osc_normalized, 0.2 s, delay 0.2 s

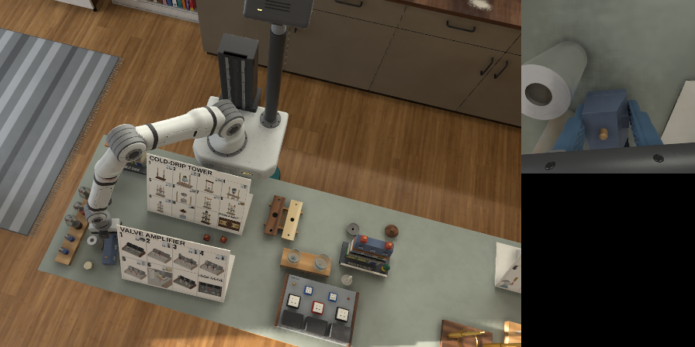R 524 -369 794, 13 3 -99, -25 97 0, 44. Base. Camera 824 285 2474, -39 -7 -92, -24 97 3

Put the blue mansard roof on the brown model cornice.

[-0.096, 0.045, 0.317, -0.005, 0.000, -0.014, 0.38, 0.000, 0.000, 0.000]
